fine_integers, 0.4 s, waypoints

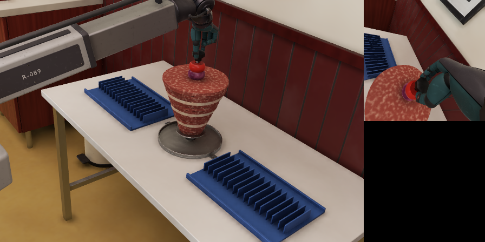R 778 -269 351, 1 -1 -100, 97 25 0, 37, tips 14 21 122, 24 72 123, 7 74 123, -9 31 78, -18 32 70. Base. Camera -418 -869 886, 76 40 -52, 51 -86 7
77833,-26899,35149,19123,24793,-36,3680,1386,2119,12199,2391,7206,12342,656,7392,12327,-852,3129,7838,-1813,3241,7019,0,0,0

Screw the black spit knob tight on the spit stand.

77762,-26819,35074,28166,13713,9,1949,1899,5093,11141,2196,5367,11906,602,5516,11675,-842,2961,7173,-1565,3166,6316,1,15,-1
